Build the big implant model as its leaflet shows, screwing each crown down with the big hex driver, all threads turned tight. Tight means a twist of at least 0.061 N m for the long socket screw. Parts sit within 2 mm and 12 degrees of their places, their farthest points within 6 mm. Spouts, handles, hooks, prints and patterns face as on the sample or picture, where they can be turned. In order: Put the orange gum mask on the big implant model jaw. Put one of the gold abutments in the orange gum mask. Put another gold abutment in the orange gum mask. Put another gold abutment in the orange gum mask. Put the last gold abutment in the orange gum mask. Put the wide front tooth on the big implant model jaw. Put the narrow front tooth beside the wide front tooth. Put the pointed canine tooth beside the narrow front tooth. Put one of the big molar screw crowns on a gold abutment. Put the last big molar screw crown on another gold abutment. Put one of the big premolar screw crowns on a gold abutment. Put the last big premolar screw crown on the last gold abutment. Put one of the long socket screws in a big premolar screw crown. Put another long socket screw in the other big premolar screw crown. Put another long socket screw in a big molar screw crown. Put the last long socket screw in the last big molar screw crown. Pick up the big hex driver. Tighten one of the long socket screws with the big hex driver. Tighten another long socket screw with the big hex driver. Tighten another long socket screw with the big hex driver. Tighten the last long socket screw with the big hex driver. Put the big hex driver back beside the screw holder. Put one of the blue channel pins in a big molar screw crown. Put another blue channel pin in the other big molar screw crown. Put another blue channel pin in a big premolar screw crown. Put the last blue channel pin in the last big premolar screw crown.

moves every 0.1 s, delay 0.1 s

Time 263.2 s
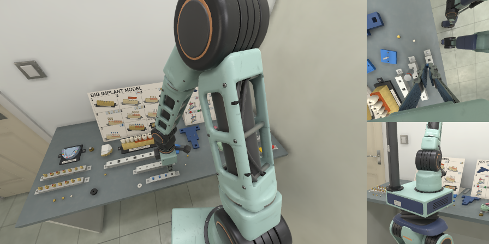C548 R479660329500600501525501403007e511512301

R477471535
R473479541
R472486543
R471493543
R471498544
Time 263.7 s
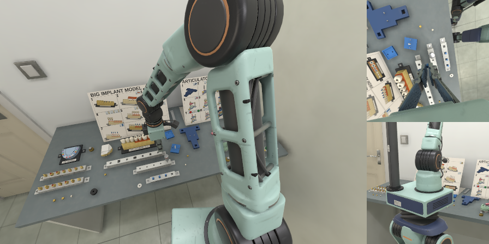C548 R466647349500600499525499403007e510516308

R471504545
R472508543
R474513540
R477517535
R484518524
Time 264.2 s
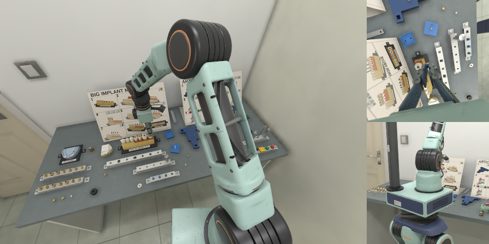C548 R451651372500600499525499403007e501533323

R491515513
R496508505
R499503501
hold
hold
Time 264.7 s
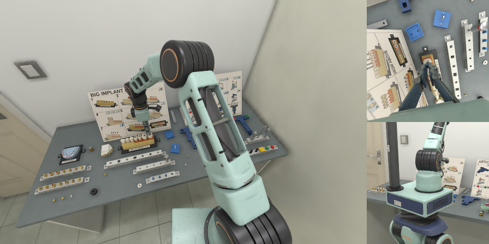C548 R448656377500600500525500403007e498537325

R501501500
R501503500499500500500
R501506500
R500509500499500500500
R500511500
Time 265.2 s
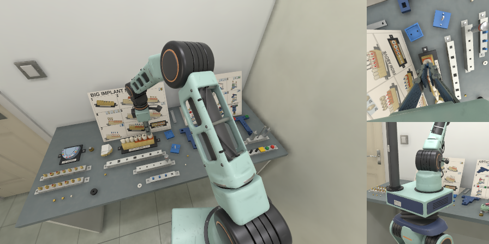C548 R448658377500600499525499403007e498538327

R500511500
hold
R500506500
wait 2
R500503500
R500500500500500500510
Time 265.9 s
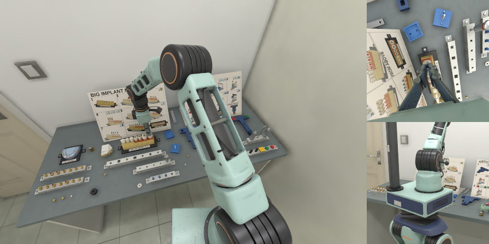C548 R448660377500600499525499403007e498539327

hold
hold
hold
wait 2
R500494500
R500488500
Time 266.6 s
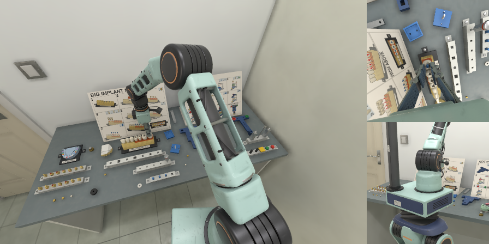C548 R448660377500600499525499403017e498539327

R502480497
R504476492
R510476480
R516482467
R520493460
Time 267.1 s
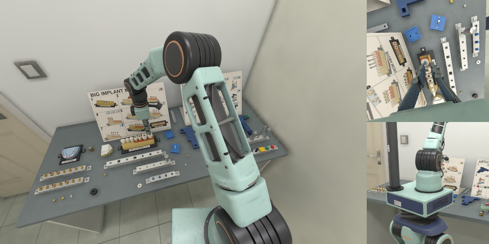C548 R451649371499600499525499403017e503527319

R521505458
R520514457
R520517457500500500500
R519520459
R519522461
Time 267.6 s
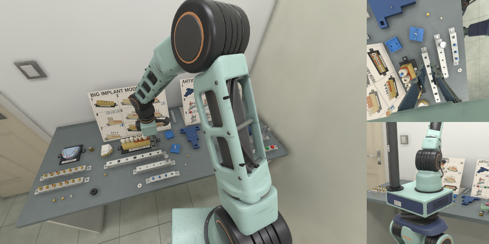C548 R462654348499600500525500403017e507518309

R519524462
R518525462
R517525465
R515524470
R511521478
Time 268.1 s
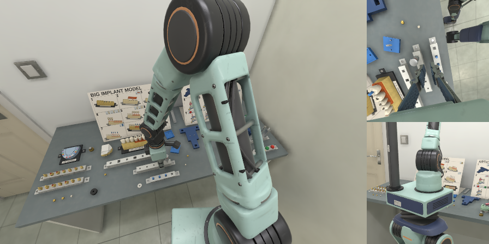C548 R471667328499600500525500403017e502518307

R506515487
R503508495
hold
R500500500
hold
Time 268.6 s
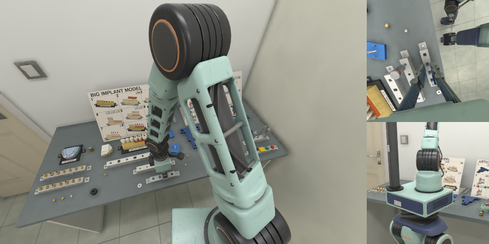C548 R474672323499600500525500403017e499520307

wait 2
R500501500
R500504500501500499500
R500508501
R499510500
R500507500
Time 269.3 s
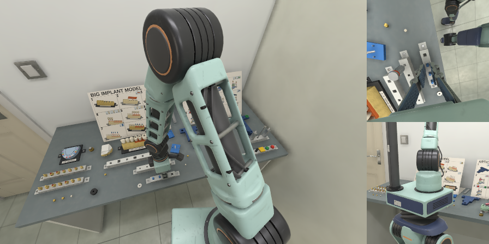C548 R474675323500600500525500403017e495522308

hold
hold
R500500500500500500483
hold
hold
